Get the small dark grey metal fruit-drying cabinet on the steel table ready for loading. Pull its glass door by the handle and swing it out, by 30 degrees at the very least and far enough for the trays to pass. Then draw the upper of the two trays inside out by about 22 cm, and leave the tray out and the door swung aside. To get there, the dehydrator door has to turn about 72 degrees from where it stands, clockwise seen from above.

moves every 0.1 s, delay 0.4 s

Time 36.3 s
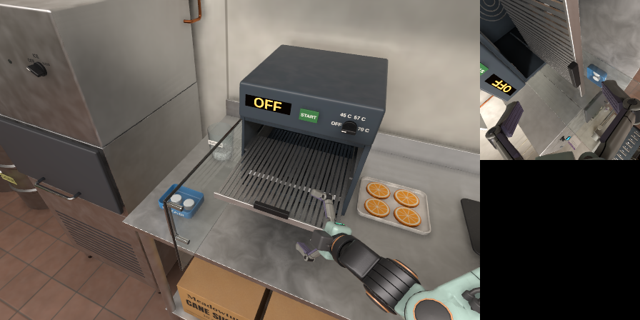C539 R531602329475547585476582448092e594548289

done
